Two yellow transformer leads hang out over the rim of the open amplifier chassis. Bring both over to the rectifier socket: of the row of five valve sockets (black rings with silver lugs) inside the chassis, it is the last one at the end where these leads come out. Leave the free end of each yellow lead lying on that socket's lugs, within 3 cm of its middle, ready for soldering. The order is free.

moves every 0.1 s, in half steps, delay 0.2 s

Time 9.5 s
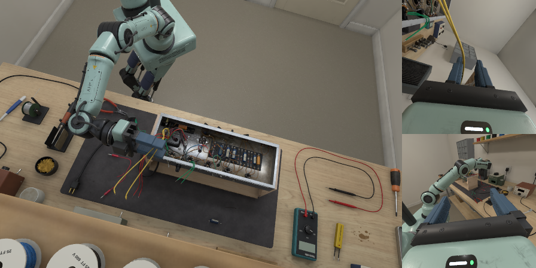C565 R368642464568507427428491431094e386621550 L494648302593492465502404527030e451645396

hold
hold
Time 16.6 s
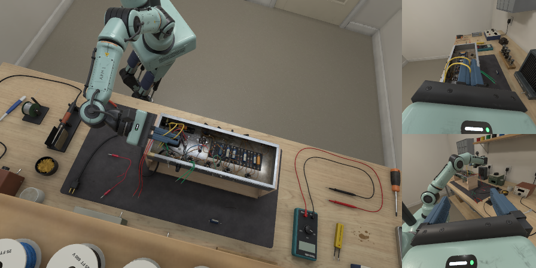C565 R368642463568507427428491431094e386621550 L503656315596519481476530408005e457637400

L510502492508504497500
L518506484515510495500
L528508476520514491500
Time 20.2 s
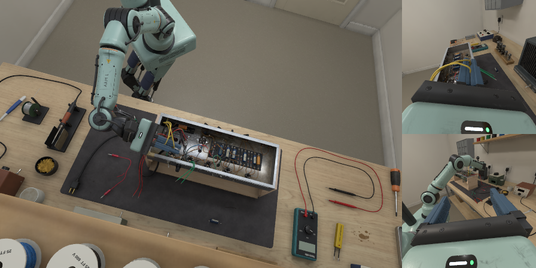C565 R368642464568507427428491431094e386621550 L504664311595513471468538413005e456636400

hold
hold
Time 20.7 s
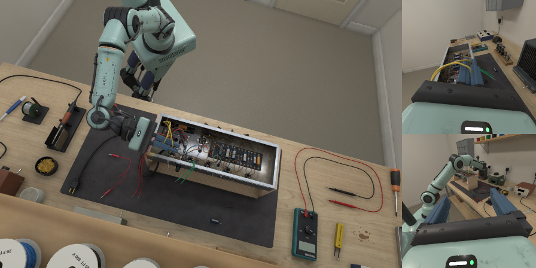C565 R368642464568507427428491431094e386621550 L504664311595514471468538413005e456636400

L507522483508496506500
L506518485506496504500
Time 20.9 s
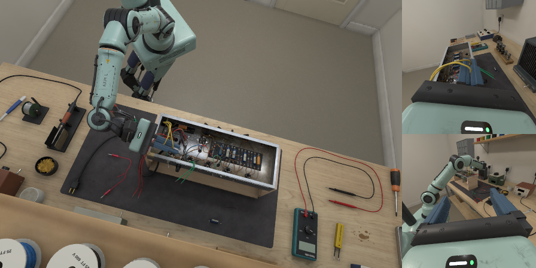C565 R368642463568507427428491431094e386621550 L505666310595516473468539414005e456638399

L503514491499494503500
L503506495487494500500
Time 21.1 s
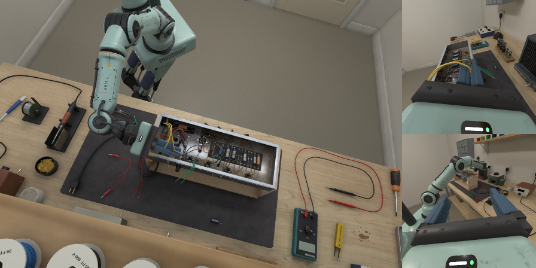C565 R368642464568507427428491431094e386621550 L505667309595518474469540414005e456641397

L500500500476492498500
L499496504471492495500
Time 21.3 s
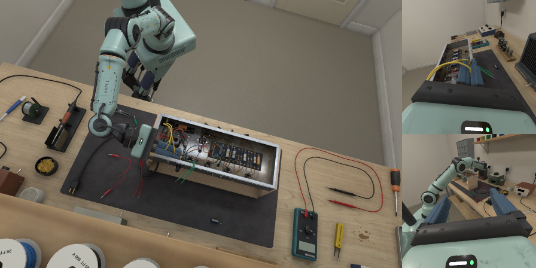C565 R368642463568507427428491431094e386621550 L505668308595517475470538413005e456642396

L497496505468492494500
L497496505468492494500
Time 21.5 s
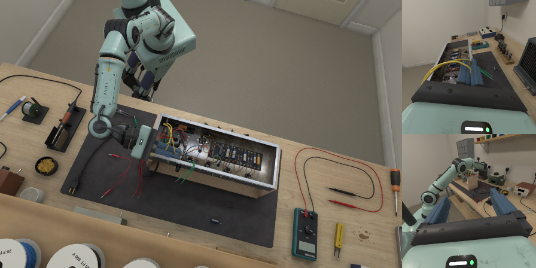C565 R368642464568507427428491431094e386621550 L505668309596513477474529408005e455643395

L497496505469492496500
L497498505478494497500
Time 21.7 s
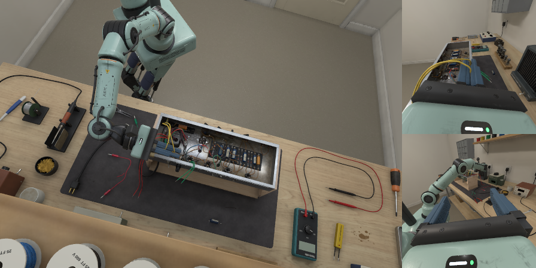C565 R368642464568507427428491431094e386621550 L505668309597510477475523406005e454645395

L499498503
hold
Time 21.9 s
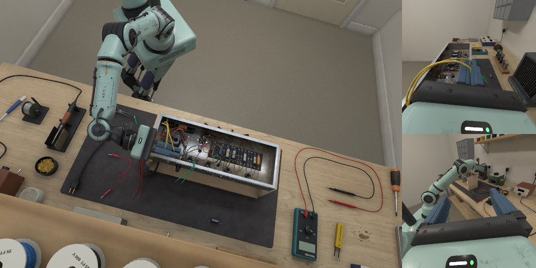C565 R368642463568507427428491431094e386621550 L505667309597507479478515404005e454646394

hold
hold
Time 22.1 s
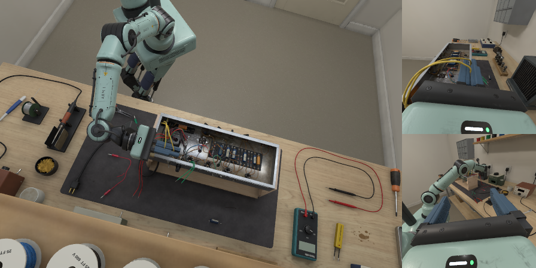C565 R368642464568507427428491431094e386621550 L505667309598507479478514403005e453646394

hold
L499504496496500501510
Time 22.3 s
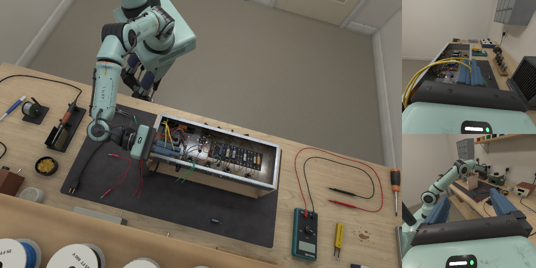C565 R368642464568507427428491431094e386621550 L505667309598507479478514403005e453646394

L499508490489500504529
L499512484482500508500
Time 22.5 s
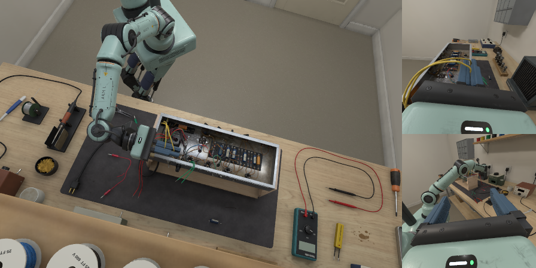C565 R368642464568507427428491431094e386621550 L505667309598507479478514403015e453646394

L497514478476500510523
L497514473470498512500
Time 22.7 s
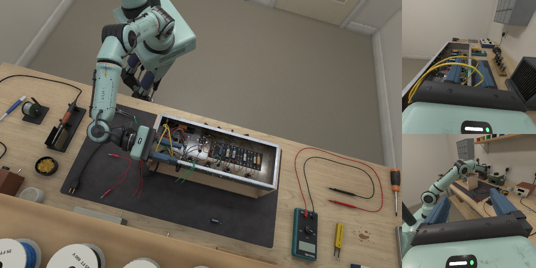C565 R368642464568507427428491431094e386621550 L505668308597508479478507403049e453647393

L497512472468498513518
L497510472468498513500
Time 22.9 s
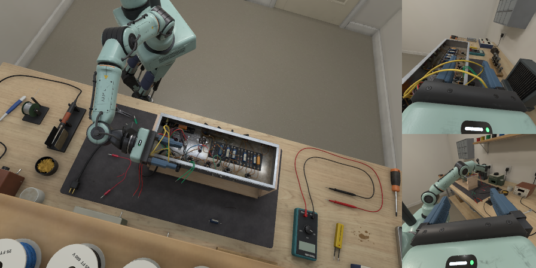C565 R368642464568507427428491431094e386621550 L504670305597510478478498402071e454650392

L498506475472500511500
L499504484482500508500
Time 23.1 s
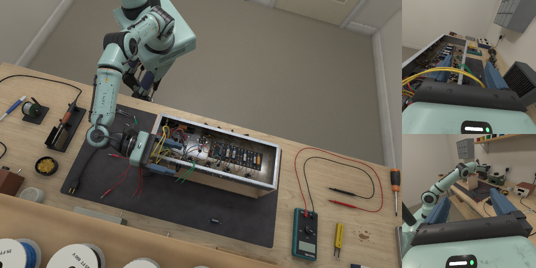C565 R368642463568507427428491431094e386621550 L504670303597512478479488403076e454653390

hold
hold
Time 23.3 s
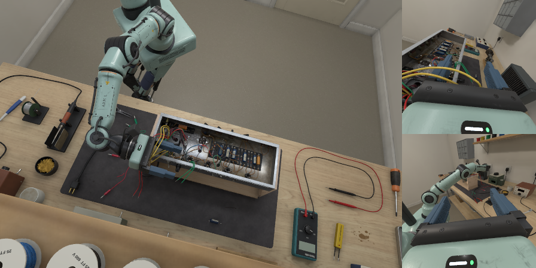C565 R368642463568507427428491431094e386621550 L504671302597513477480483404076e455655389

hold
L488500502
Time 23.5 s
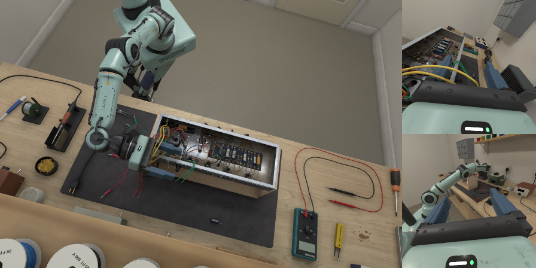C565 R368642464568507427428491431094e386621550 L504671301596513477480482404076e455655389

L477500506
L465502510
L461502511
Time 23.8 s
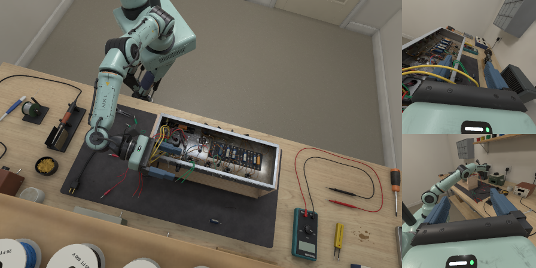C565 R368642464568507427428491431094e386621550 L503671302596513477480482404076e454655389

L456504513
L452506514
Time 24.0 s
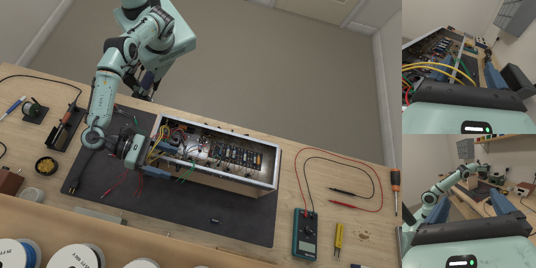C565 R368642464568507427428491431094e386621550 L498671303596513477480482404076e453655390

L444508517
L438506517
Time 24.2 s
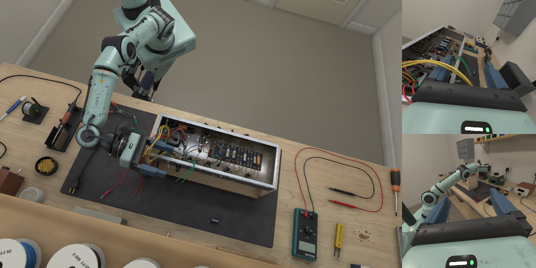C565 R368642463568507427428491431094e386621550 L495671304596513477480482404076e451655391

L428504518
L420502518
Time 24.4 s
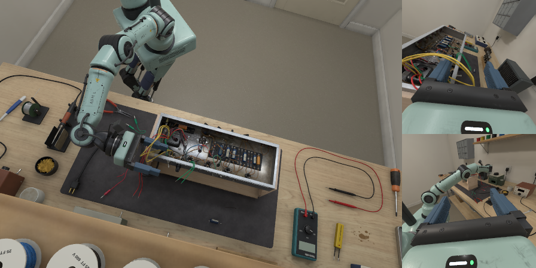C565 R368642464568507427428491431094e386621550 L489672306596513477480482404076e449655392

L412502521
L410498522
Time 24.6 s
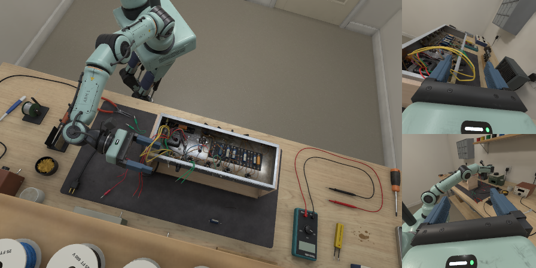C565 R368642464568507427428491431094e386621550 L484672307596513477480482404076e446656392

L413490525
L421480529
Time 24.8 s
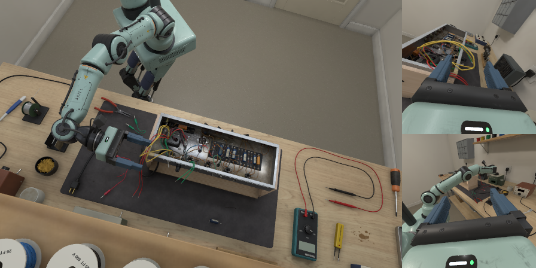C565 R368642464568507427428491431094e386621550 L474672309596513477480482404076e443658393

L429466534
L438458536
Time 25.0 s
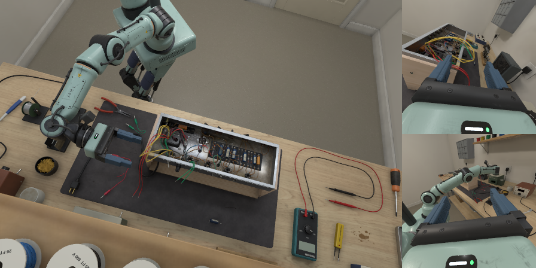C565 R368642463568507427428491431094e386621550 L469671311596513477480482404076e440659394

L451458531
L464468525
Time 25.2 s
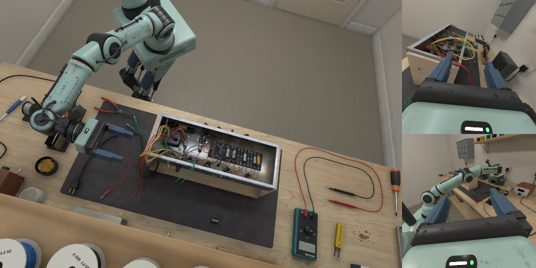C565 R368642464568507427428491431094e386621550 L462667315596513477480482404076e438658396

L480480515
hold
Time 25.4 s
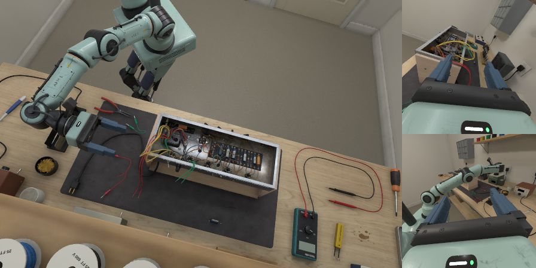C565 R368642464568507427428491431094e386621550 L460664316596513477480482404076e436657397

hold
L500500500
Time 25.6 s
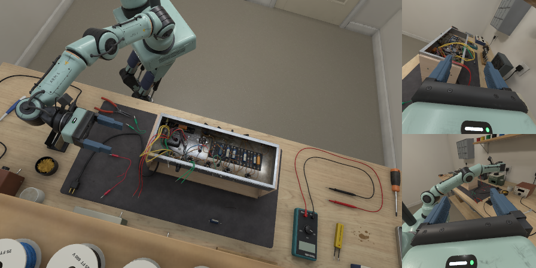C565 R368642464568507427428491431094e386621550 L459663317596513477480482404076e436657398

hold
hold
hold
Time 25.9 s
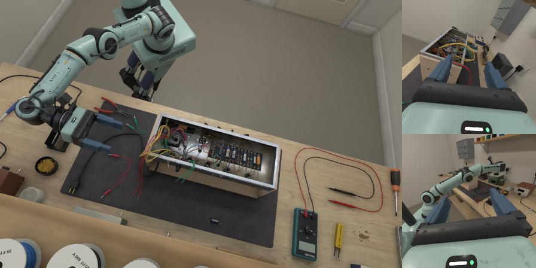C565 R368642464568507427428491431094e386621550 L459663317596513477480482404076e436657398

hold
hold
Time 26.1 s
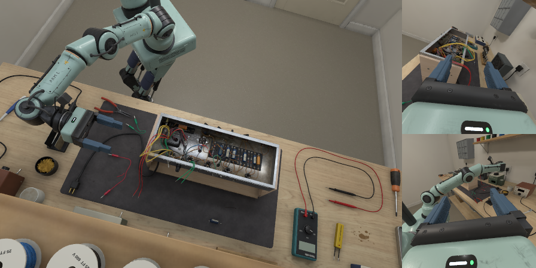C565 R368642464568507427428491431094e386621550 L459663317596513477480482404076e436657398

hold
hold
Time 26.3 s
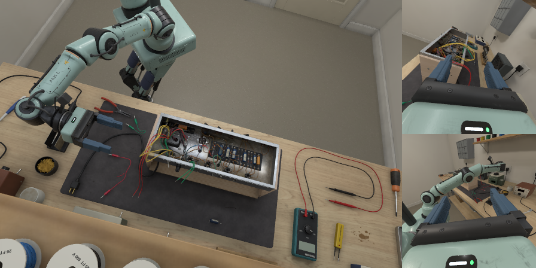C565 R368642464568507427428491431094e386621550 L459663317596513477480482404076e436657398

hold
hold
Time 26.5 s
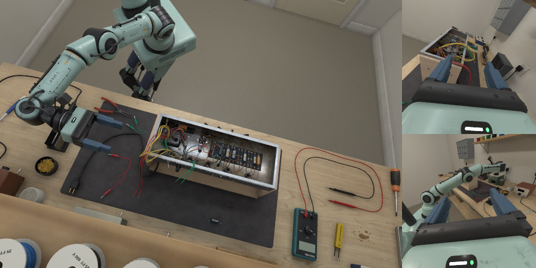C565 R368642464568507427428491431094e386621550 L459663317596513477480482404076e436657398

hold
hold
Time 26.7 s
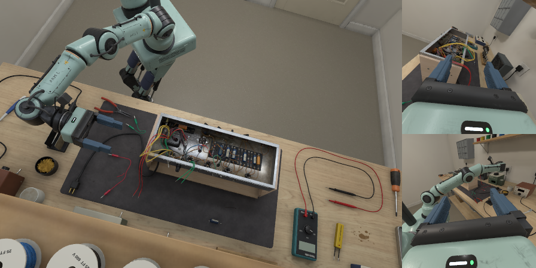C565 R368642464568507427428491431094e386621550 L459663317596513477480482404076e436657398

done
